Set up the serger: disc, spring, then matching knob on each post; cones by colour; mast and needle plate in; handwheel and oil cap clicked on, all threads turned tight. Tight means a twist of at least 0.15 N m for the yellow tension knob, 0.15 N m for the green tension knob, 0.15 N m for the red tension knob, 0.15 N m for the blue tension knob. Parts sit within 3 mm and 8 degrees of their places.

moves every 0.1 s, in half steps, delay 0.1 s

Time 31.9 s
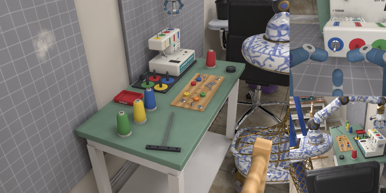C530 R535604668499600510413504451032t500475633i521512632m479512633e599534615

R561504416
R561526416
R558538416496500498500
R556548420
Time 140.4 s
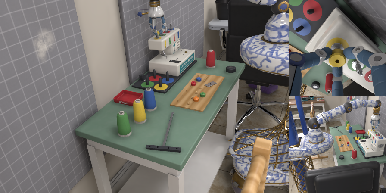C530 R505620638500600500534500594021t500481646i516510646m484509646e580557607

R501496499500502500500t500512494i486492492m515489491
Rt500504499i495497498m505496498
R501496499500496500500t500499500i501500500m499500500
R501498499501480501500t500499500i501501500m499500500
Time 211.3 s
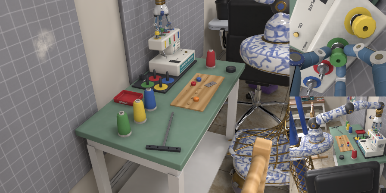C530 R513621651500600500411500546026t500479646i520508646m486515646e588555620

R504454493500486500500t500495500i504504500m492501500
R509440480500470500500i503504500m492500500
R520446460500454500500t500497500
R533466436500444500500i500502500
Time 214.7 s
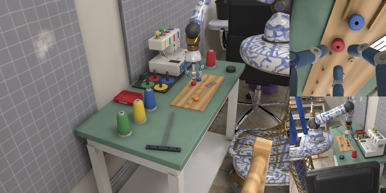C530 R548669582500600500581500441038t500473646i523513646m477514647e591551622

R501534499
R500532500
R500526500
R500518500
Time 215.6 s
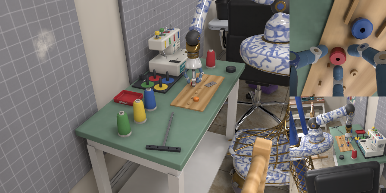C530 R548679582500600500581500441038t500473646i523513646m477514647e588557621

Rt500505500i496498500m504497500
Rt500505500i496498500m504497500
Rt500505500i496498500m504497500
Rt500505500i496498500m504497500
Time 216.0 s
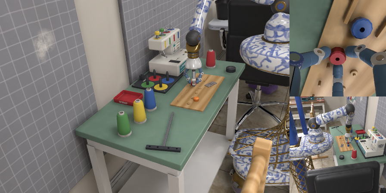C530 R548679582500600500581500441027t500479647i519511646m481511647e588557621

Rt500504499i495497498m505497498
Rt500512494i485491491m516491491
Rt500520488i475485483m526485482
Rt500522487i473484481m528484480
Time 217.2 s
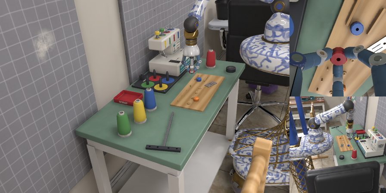C530 R546660588500600500581500441020t500483646i516510646m484509646e597546626

R473418577500502500500
R471422580
R470424583
R470426585e526496519
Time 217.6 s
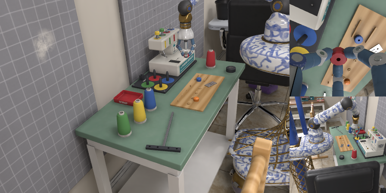C530 R541643604500600500580500440020t500483646i516510646m484509646e606540631

R469430587501502499500e519502518
R470434588
R467436588501502501500
R467438591
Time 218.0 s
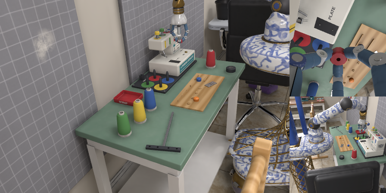C530 R535627622501600500580499440020t500483646i516510646m484509646e611540634

R467442594
R466446595
R466452595503502500500
R466460598
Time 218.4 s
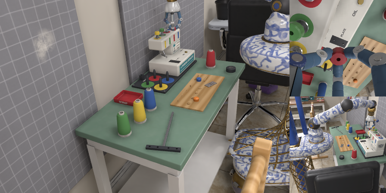C530 R528615641500600499579500439020t500483646i516510646m484509646e608543635

R467478591
R473500577
R481520553
R489532527
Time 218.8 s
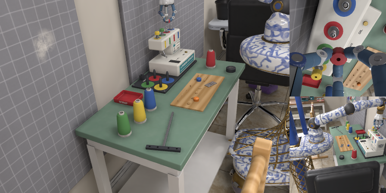C530 R522610660500600499579499438020t500483646i516510646m484509646e598553631

R495530510
hold
R500504500
hold
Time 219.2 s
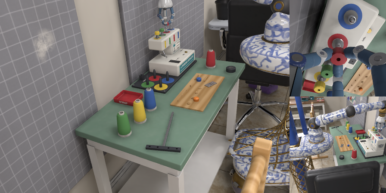C530 R521615664500600500579500438020t500483646i516510646m484509646e595558631

hold
Rm527485482
hold
R499504499
R499508499
R499510499
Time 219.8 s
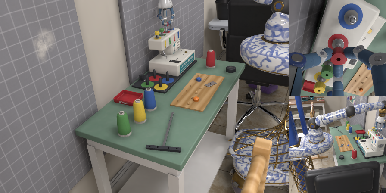C530 R521615664500600500579500438020t500483646i516510646m485509646e595558631

R500508500
R500508500
R500510500
R500510500
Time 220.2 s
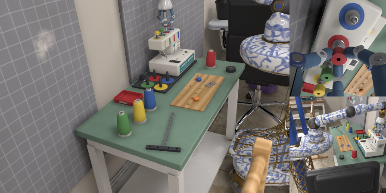C530 R520617663500600500579500438020t500483646i516510646m485509646e595559631

R500508500
R500504500
hold
hold
R500502500500514500500
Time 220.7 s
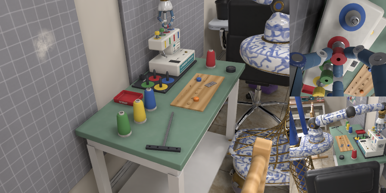C530 R520619664500600500579500438020t500483646i517510646m485509646e595559632

R500502500500532500500
R500502500500554500500
R501502501500576500500
R501502501499600499500e501504499
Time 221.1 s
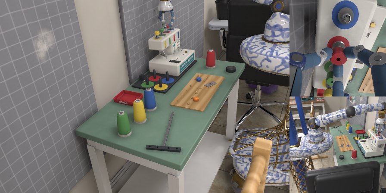C530 R520619664500600500558500419020t500483646i517509646m485510646e595559631

R501502501499614499500
R501502501500620500500
R503502500500622500500
R503502500499624501500
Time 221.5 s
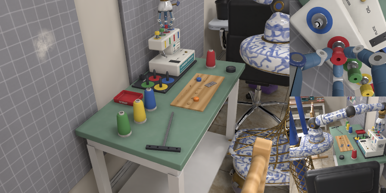C530 R520619664500600501481501402020t500483646i517509646m485509646e595558631

R503502500497622500500
R503502500499622499500
R503502500499622499500e500498497
R504502499500622500500
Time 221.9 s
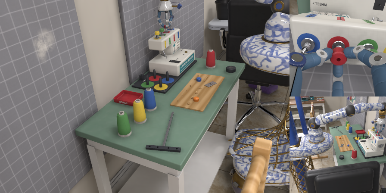C530 R521619664500600500412500452020t500483646i517510646m485509646e594557630

R504502499500622500500
R503502497499622499500
R501502499497622500500
R501502499500622500500
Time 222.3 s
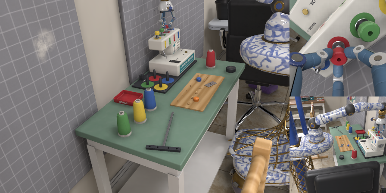C530 R521619664500600500407500537020t500484645i517510646m485510646e594555629

R501502499500622500500e500494497
R500502497500622500500
R500502497499622501500
R500502497500622500500t501520489i471485481m525485483
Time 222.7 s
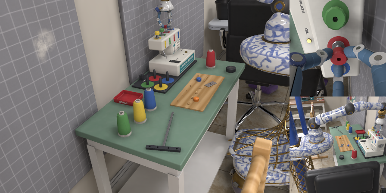C530 R521619663500600500470500595020t500483645i518509646m486510646e594554628

R499502499499614499500
R500502500499574499500
hold
hold
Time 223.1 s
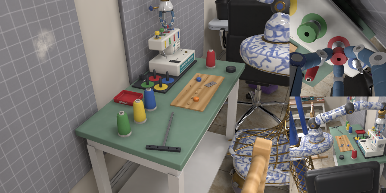C530 R521619663500600500534500594020t500483645i518509646m486510646e593553625

Rt501520489i470486480
R500500500500500500500
hold
hold
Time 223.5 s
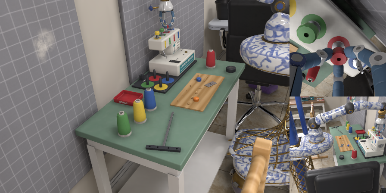C530 R521619663500600500535500594020t500483645i517510646m485510646e593553625

hold
R501500501500502500500t501517491i474488484m521486486
R501502501t500507497i488494495m510494496
R501502501500494500500t500499500i500500501m500501500
R500502500500478500500i501501500m499501500
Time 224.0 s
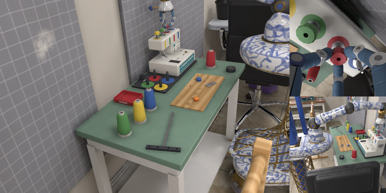C530 R521619663500600500535500594021t500482646i518509646m485510646e593553625

R500502500500440500500t500499500i501501500m499501500
R500502500500404500500t500499499i501501499m499501499
R500500500500384500500t500498499i502500499m498501499
R500500500500380500500t500498499i502500499
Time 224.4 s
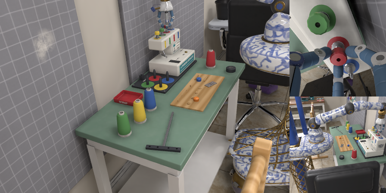C530 R521619663500600500486500599026t500480646i520512646m483511646e593553626

R500500503500380500500t500499500i501500500m499501500
R500500503500380500500
R500500500500380500500t500499501m499501501
R500498500500380500500t500498501m498500501
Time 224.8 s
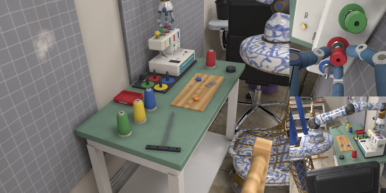C530 R521619664500600500415500553029t500478645i521512646m481512646e594554628

R500498500501380501500t500498501i500501501e505508514
R500500500501380501500
R500500500501380499500t500499500m499500500
R499500499501380499500t500499500
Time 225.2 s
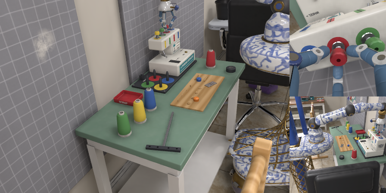C530 R521619664500600500405500469032t500477646i521512647m480512646e595556630

R499500499500380500500
R503500500500380500500
R501500499501380501500
R500500500501380501500
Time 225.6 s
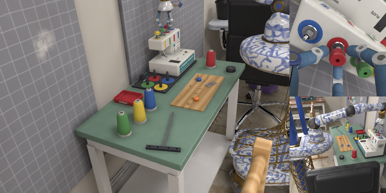C530 R521619664500600500462500408032t500476646i521512647m479512646e595557630

R500498500500380500500
R500500500500380500500e501512507
R499500499501380501500
R500500500501388501500
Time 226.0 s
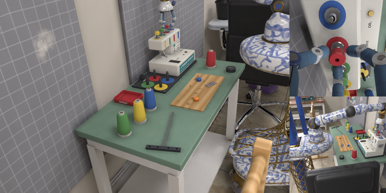C530 R521619663500600500546500411032t500476646i521512647m479512646e595558631

R500500500500428500500
R500500500500472500500
hold
R501498501
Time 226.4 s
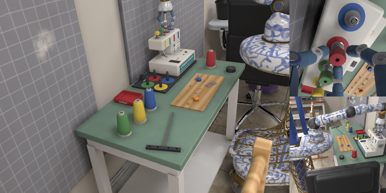C530 R521619663500600500579500439032t500476646i521512647m479512646e596559632

R500498500500500500500
R500500500
Rt500504500i495497500m504498500
R501500501500504500500
R500500500500510500500t500504500m504498500
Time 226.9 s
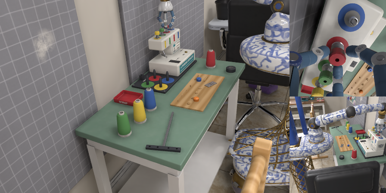C530 R521619664500600500579500439028t500478646i519511647m481511646e596559632

R500498500500520500500t500499500i495497499m504498500
R500498500500546500500t500499500i499499499m504497500
R500500500500582500500t500505498i493496497m505497498
R500500500500608500500t500514494i482491490m516490490
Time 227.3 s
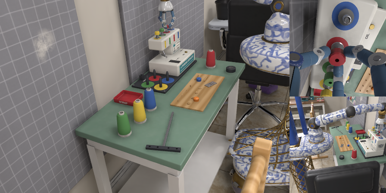C530 R521619664500600500561500421025t500478647i518509647m484511647e596559632

R500500500500616500500t500522489i473485482m525484482e496498498
R500498500500618500500t500522488i471484479m526482480
R500498500499618499500i471485480m525482481
R501498501499618499500t500521489
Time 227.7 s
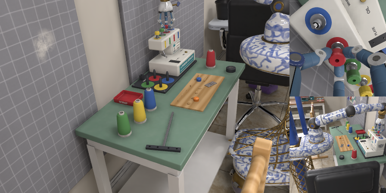C530 R521620663500600500482500402020t500481645i516508646m486511646e596557631

R501498501500618500500
R501498501500620500500
R501498501500620500500
R501498501500618500500e501496499
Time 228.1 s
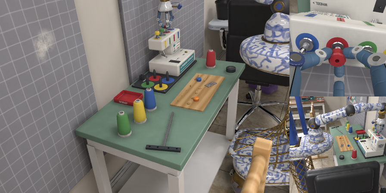C530 R521620663500600500414500449020t500482645i515509646m486511646e594556629

R501498501500618500500
R501498501499618501500
R503498500500618500500
R504498502500618500500
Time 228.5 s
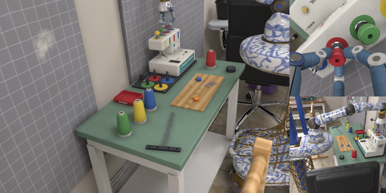C530 R521620663500600500405500531020t500482645i515509646m486511646e594556628

R503498500500618500500
R503498500499618501500
R503498500499620501500m524480482
R503498500500620500500e497498497
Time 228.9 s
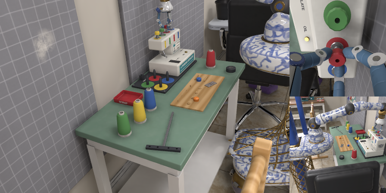C530 R521620664500600500461500592020t500482645i516509646m486511646e593554627

R503498500499618499500
R503498500499592499500
R501498499500548500500
hold
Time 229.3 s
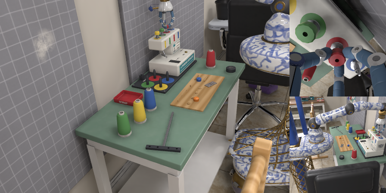C530 R521620664500600500532500595020t500481646i516508646m486511646e592554626

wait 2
R501498499500500500500t500511495i484492492m512490493
Rt500499500i499500500m501500500
R501498499500494500500i501500500m499500500
R501500499500480500500t500499500i501501500m499500500
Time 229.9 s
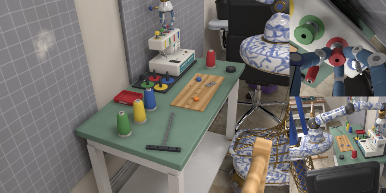C530 R521620664500600500535500594022t500480646i516509647m486511646e592554625

R501500499500442500500t500498499i501501499m499500499
R501500499500404500500i501501499m498501499
R500500500500384500500t500498500i501500499
R500500500500380500500
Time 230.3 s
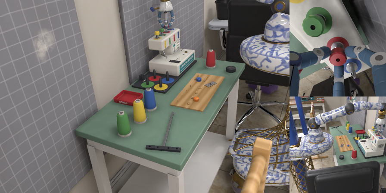C530 R521620664500600500496500600027t500478645i519511646m484512646e593554626

R500500500500380500500t500501500
R500498500500380500500t500501500m499500500
R501498501501380501500i501501500m498500500e507504513
R501500499501380501500t500499501m498500501
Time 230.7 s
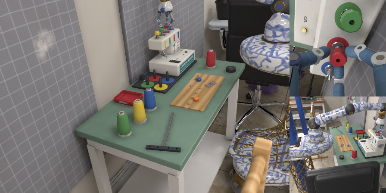C530 R521620664500600500421500562028t500478645i519511646m483513645e593555627

R501500499501380499500t500498501m498500501
R499500499501380499500i501501501m498500501
R499500499500380500500
R501498501500380500500t500499500m499499500
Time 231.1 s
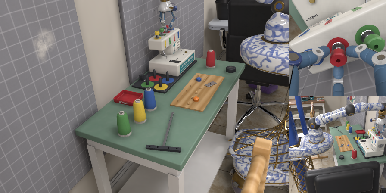C530 R521620663500600500402500480031t500477646i520512646m480513646e594556629

R500498500500380500500
R500500500501380501500e505506511
R500500500501380501500
R501500501501380501500
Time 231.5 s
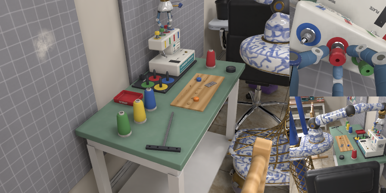C530 R521619663500600500452500412032t500476646i521512647m479512646e595557630

R499500499500380500500
R499500499501380499500
R500498500503380500500
R501500499501386501500
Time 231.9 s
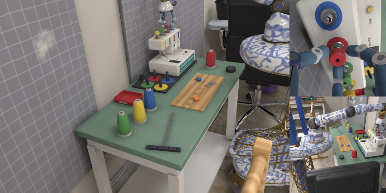C530 R521620664500600500536500407032t500476646i521512647m479512646e595559631

R501500501500428500500
R501500501500472500500
hold
hold
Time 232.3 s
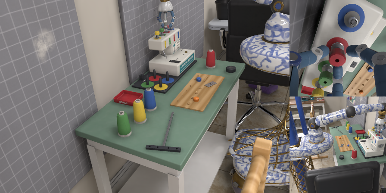C530 R521620664500600500579500439032t500476646i521512647m479512646e596559632

R500500500500504500500t500502500i497498499m502499500
R499500499500506500500t500504500i495497499m504498500
R500500500500514500500t500504500i495497500
R500498500500530500500t500504500i496498500m504498500e500506503
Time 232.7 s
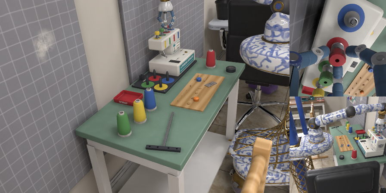C530 R521620664500600500578500437028t500477646i519511646m481511646e596558632

R500498500499564499500t500499500i496498500m504497500
R500500500499598499500t500505498i493497497m506496497
R500500500500614500500t500514493i483491490m516490490
R500500500500618500500t500522489i474486482m526484482
